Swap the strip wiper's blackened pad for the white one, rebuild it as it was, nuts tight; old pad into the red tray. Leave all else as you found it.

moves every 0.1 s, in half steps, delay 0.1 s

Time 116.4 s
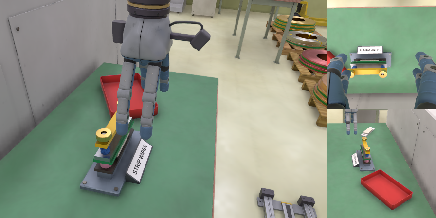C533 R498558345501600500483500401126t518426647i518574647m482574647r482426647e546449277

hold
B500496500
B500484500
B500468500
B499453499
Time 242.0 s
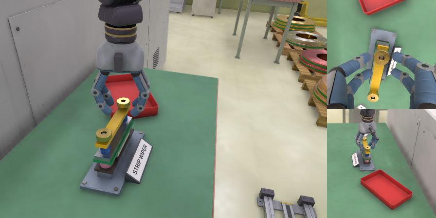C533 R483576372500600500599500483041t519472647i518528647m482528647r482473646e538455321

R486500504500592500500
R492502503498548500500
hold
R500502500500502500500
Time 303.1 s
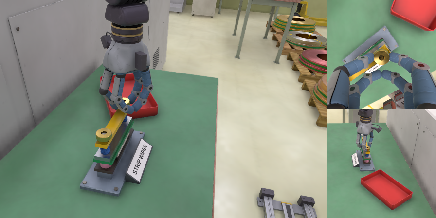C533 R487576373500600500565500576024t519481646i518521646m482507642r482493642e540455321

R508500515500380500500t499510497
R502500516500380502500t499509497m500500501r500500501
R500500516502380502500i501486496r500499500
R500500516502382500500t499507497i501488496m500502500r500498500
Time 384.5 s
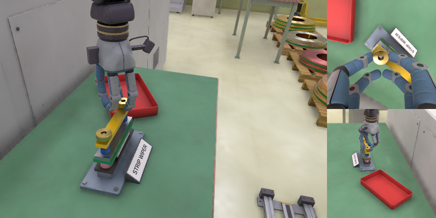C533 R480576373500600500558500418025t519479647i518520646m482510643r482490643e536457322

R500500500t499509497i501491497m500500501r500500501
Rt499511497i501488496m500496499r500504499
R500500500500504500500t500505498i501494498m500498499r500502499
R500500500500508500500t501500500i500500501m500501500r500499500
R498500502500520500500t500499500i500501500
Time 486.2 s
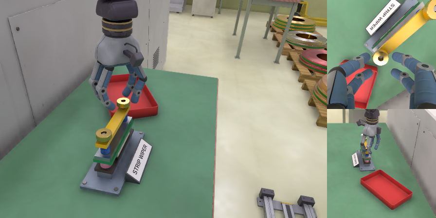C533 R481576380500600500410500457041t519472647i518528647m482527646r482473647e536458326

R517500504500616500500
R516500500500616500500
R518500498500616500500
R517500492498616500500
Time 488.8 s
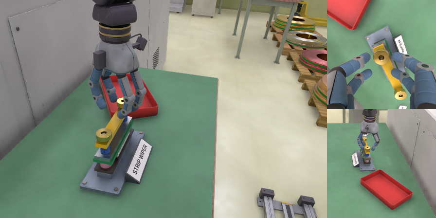C533 R481576372500600501583501445040t519472647i518528647m482527646r482472647e537456321

Rt500506499i500495500m500496500r500505500
hold
Rt500505500i500495500m500496500r500505500
Rt500504500i500495500m500496500r500505500
Rt500504500i500495500m500496500r500505500
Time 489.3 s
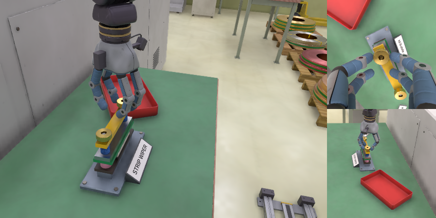C533 R481576372500600501583501445028t519478646i518522647m482523646r482478647e537456321

Rt500499500i500499500m500496500
Rt500502500i500497499m500499500
Rt500506498i500490497m500493498r500507497
Rt500511497i500484495m500488496r500513495
Rt500512496i500482494m500486495r500514494
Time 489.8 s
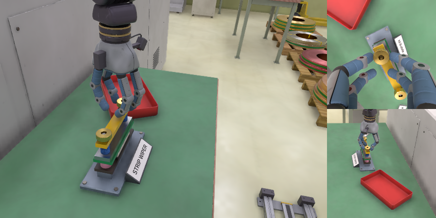C533 R481576372500600501583501445026t519479647i518521647m482518645r482484645e537456321

R502500500500490500500t500513496i500482494m500489496r500511496
R504500500500478500500
R506500497500460500500m500497499r500502500
R510500497500440500500t500511496i500484495m500499500r500501500
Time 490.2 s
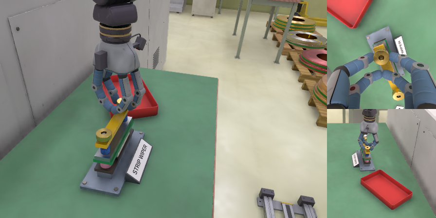C533 R481576372500600500589501454024t519480647i518520647m482508642r482494642e537456321

R514500498500414500500t499509497i500486496m500501501r500499501
R516500500500394500500t499508497i500488496m500503501r500497501
R516500500502382500500t499507498i500489497m500504502r500496502
R518500502502380500500t499506498i500491497m500504501r500495501
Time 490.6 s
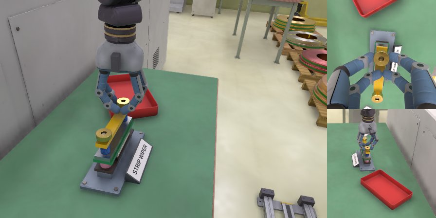C533 R484576372500600500599500514024t519480647i518520647m482509643r482493643e539455321

R515498508502380500500t499505499i500492498m500504502r500496502
R512500515500382500500t499506498i500490497m500502500r500498501
R510500515500382500500t500507498i500488497m500499500r500501500
R506500517500382502500i500488496
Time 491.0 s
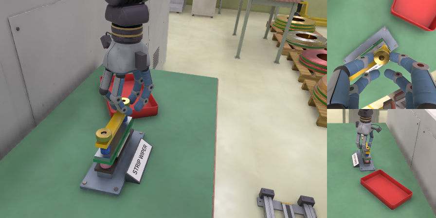C533 R487576373500600500557500582025t519480647i518521647m482513644r482488644e540455322

R504500518502380502500
R500500518502380500500i500489497m500501500
R498500516502380500500t499506498i500491497r500499500
R494500517500382500500t499504499i501493498m500504501r500497501
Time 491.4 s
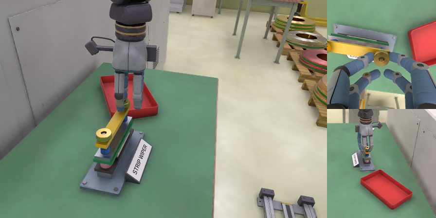C533 R488576377500600500477500597024t519480647i518521647m482512644r482490644e540456323

R491500513500382500500i501493498
R489500513502382500500i501493498r500497501
R485500508502380500500i501493498
R483498508502380500500
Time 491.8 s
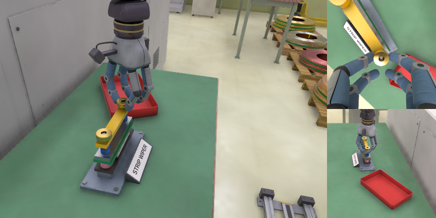C533 R485576379500600500413500550025t519480647i518521647m482515645r482487645e538457325

R482500502500382500500t499505498i501492498r500501500
R482500500500382500500i501493498r500499500
R481500496502382500500i501493498r500501500
R483500492502382502500t500506498i501494498r500499500
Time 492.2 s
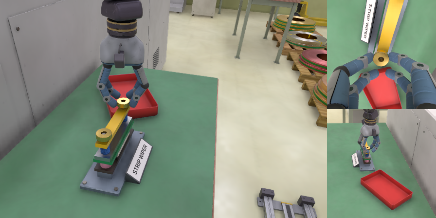C533 R482576380500600500405500469025t518479647i518520647m482515645r482487645e536458326

R485498490500382502500t500508497i501492497m500498499r500502499
R488500487500382500500t500510497i501490497m500495499r500504499
R492500483502380500500i501489497
R494498483502380502500t499511496i501488496m500495498r500505498
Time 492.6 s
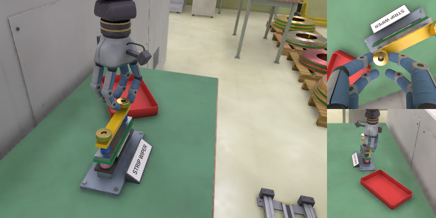C533 R479576378500600500458500409024t519479647i518520647m482513644r482489644e535458325

R498500482500382500500t499506498i501493498m500502500r500499500
R498500482500386500500t499507498i501492498m500502501
R502500484500404500500t499505499i501494499m500505502r500495502
R505500489500428500500t500506498i501494498r500497501
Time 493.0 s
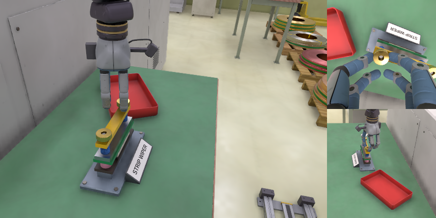C533 R479576374500600500536500407025t519479647i518520647m482512644r482490644e536457323

R505500495500460500500t500507498i501493498m500501500r500499501
R502500498i501493498
Ri501492498r500501500
Rt500507497i501492497m500499499r500502499
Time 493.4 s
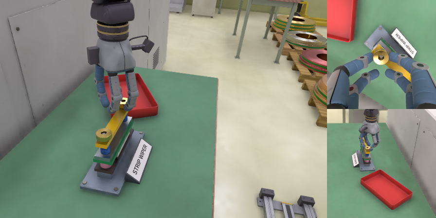C533 R480576373500600500558500419025t519479647i518520647m482514645r482488645e536457322

Rt500506498i501494498r500501499
R500500500500506500500t500502499i500498499m500500501r500499500
R500500502500514500500t500499500i500501500m500501501
R498500504500528500500m500502501r500498501
R497500506500544500500t500499500i500501500m500502500r500498501
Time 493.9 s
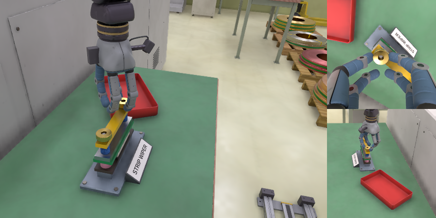C533 R480576373500600500552500415027t519478647i518521647m482514645r482488644e536457323

R497500510500572500500t500499500i500501500m500502500r500498500
R498500514500596500500t500497500i500503500m500504500r500496500
R500500516500610500500t500494500i500506500m500509501r500490501
R502500516498612500500i500506500m500510501r500488501
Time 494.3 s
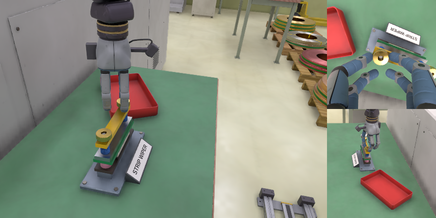C533 R479576376500600500501500400031t519476647i518523647m482517645r482485645e535458324

R506500515498612500500t500497500m500509501r500489501
R508500515498612500500r500493501
R512500513500612498500
R513500511500614498500
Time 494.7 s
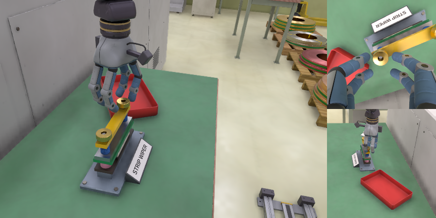C533 R480576378500600500437500422041t519471647i518528647m482526646r482474646e536458325

R515500508500614500500m500501500
R517500504498612500500
R518500500498612500500
R516502498500612500500
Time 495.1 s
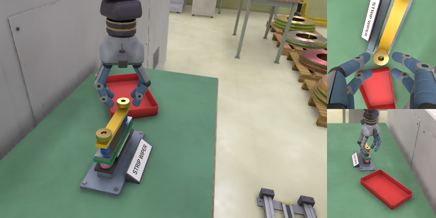C533 R483576380500600500400500500041t519471647i518528647m482527646r482473647e537458326

R515500494500612500500
R515500490498612500500
R513498488498612500500
R509500489500606500500
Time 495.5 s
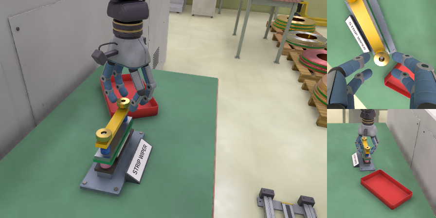C533 R487576379500600500429500571041t519471647i518528647m482528646r482473647e539456324

R505502491500568500500
R502500496500528500500
R500500500
hold
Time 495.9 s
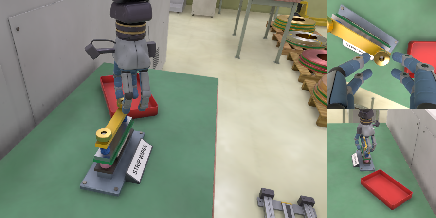C533 R487576377500600500463500593041t519471647i518528647m482528646r482473647e540456323

Rt500502500i500497500m500499500r500502500
Rt500506500i500494500m500495500r500505500
Rm500492500
Rt500506500i500494500m500496500r500505500
Rt500506500i500494500m500496500r500505500
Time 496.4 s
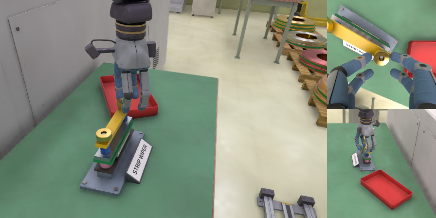C533 R487576377500600500463500593031t519477647i518523647m482523646r482477647e540456324

Rt500501499i500498499m500499500r500501500
Rt500504498i500493497m500494498r500506498
Rt500508496i500487495m500489496r500510496
Rt500510497i500485495m500487496r500513496
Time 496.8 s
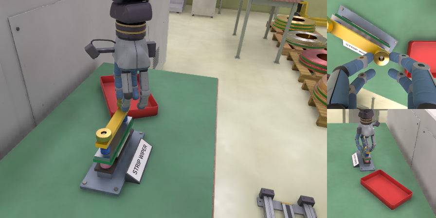C533 R487576377500600500463500593026t519479646i518521646m482519645r482481646e540456324

R500498500500490500500i500485495m500490497
R498498502500478500500t499510497i500484495m500493498r500506498
R497498506500458500500t499511497i500483495r500504499
R495500509500440500500i500482494m500497499r500503499
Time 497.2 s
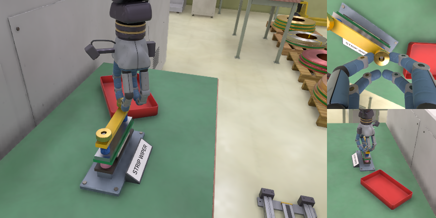C533 R487576378500600500454500589024t519480646i518521646m482507642r482492642e540456324

R491500509500414500500
R489500509502396500500i500484494m500499500r500501499
R485500508502386500500t500509496i500486495m500501500r500499500
R485498508502384500500t500507497i500488496m500503501r500497501
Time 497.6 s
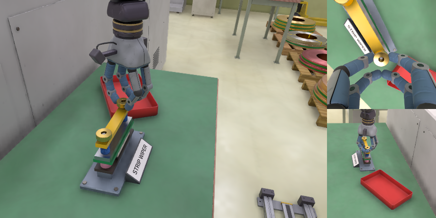C533 R485576379500600500411500545023t519481646i518520646m482507642r482493642e538457325

R482500504500382500500t499507498i500490497m500504502r500496502
R484500500500382502500t499509498i500488497m500501501r500499501
R484500498500384502500t499511496i500485495m500497499r500503499
R485500492502384500500t499510497i500487496m500498499r500502499
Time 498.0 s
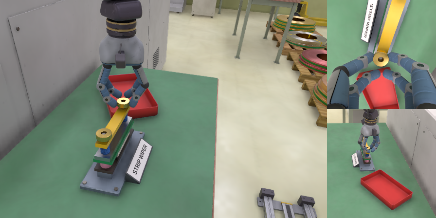C533 R482576380500600500406500466024t519480647i518520647m482510643r482490643e536458326

R485500492502384500500t499509497i500488496
R485498490502382502500t499508498i500490497m500503501r500497501
R490500485500382502500t499507497i500491497m500504501r500496501
R492500483502384502500t499506498i500492498m500505502r500495502
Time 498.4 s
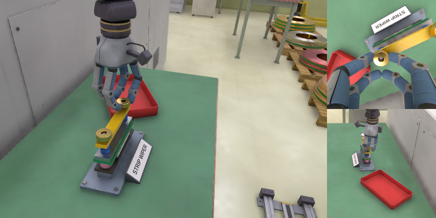C533 R479576378500600500460500409024t519480647i518520647m482509643r482491643e535458325

R500500482502384500500t499504498i500495498m500506502r500494502
R500498482502386500500t499507498i500492498m500502501r500498501
R502500486500404500500t499510496i500487495m500495498r500505498
R505500489500430500500t500508498i500490497m500497499r500503499
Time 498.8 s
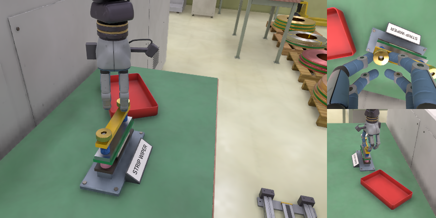C533 R479576374500600500537500407026t519479647i518521647m482514644r482486645e536457323

R505500493500462500500t500507498i500491497m500499500r500500499
Rt500506498i500493498m500503501r500497501
hold
R500500500500500500500t499508497i500492497m500501500r500500501
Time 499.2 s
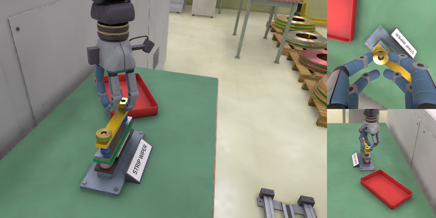C533 R480576373500600500558500418025t519479647i518520647m482512644r482487644e536457322

Rt499509497i500490497m500498499r500503499
Rt500507498i500492497r500503499
R498500500500506500500t500502500i500497500m500499500r500500499
R498500502500514500500t500499500i500501500m500502501r500498501
R498500504500528500500t500499500r500497501
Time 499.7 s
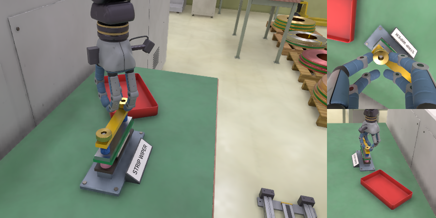C533 R479576373500600500556500417026t519479647i518520647m482511643r482489643e536457322

R497500506500544500500t500499500i500501500m500503501r500497501
R497500510498574500500t500499500i500501500m500503500r500497500
R498500514498598500500t500497500i500503500m500504500r500496500
R500500518498612500500t500493500i500507500m500510501r500490501
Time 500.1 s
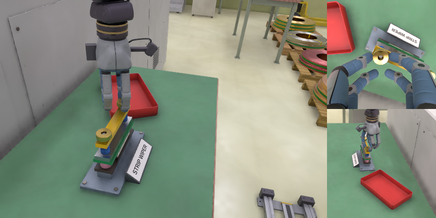C533 R479576375500600500519500402029t519477647i518522647m482514644r482486644e536457323

R502500518500616500500t500494500i500506500m500511502r500489502
R506500517500616498500t500498500m500510502r500490502
R510500515498616498500m500507501
R512502513498616500500r500497501
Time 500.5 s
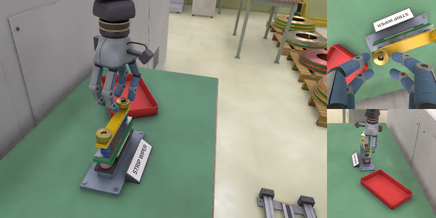C533 R480576379500600500435500424040t519472647i518528647m482526646r482474646e535458325

R515500510500616500500r500498500
R517500506500616500500
R518500502500616500500r500499500
R516500498498616500500
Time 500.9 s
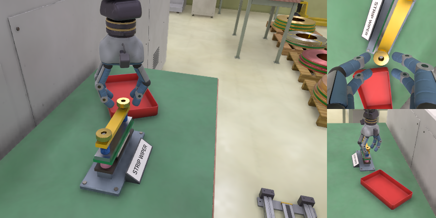C533 R483576380500600500400500496040t519472647i518528647m482528646r482472646e537458326

R516500496498616500500
R515500494498616500500
R515500490500616498500
R513500488500616498500
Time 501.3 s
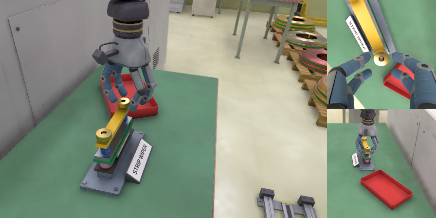C533 R486576379500600500422500562040t519472647i518528647m482528646r482472647e539457325

R508500485500616500500
R506502483498616500500
R502500482498616500500
R498500482498616500500
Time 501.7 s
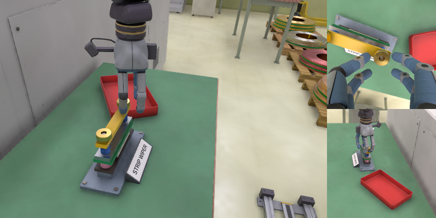C533 R488576376500600500501500600040t519472647i518528647m482528646r482472647e540455323

R496500482500616500500
R492500485500616500500
R488500487500616500500
R485500490498616500500
